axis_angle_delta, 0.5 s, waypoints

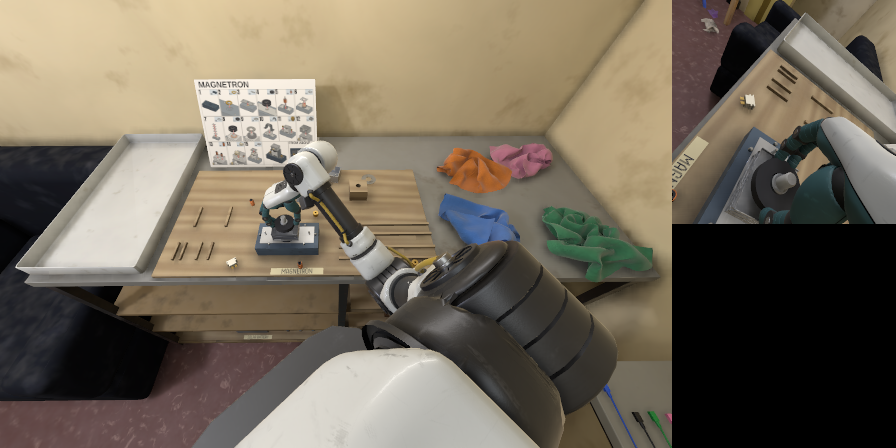R 464 -221 119, -2 1 -100, 66 75 -1, 48, tips 15 14 124, 24 77 125, 7 77 125, -10 43 56, -22 42 51. Base. Head -41 53. Camera 48 -52 677, 45 -39 -80, -65 -76 0

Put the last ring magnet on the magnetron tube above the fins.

position: 0.0 0.0 0.0; rotation: -0.47 0.88 0.01 0.1; gripper: 6.6; thumb: 0.0 -0.8 0.0; index: 0.0 0.9 0.0; middle: 0.0 0.9 0.0; ring: 0.0 -0.1 0.4; little: 0.0 -0.1 0.3
base: 0.0 0.0 0.0
head: 0.1 0.0
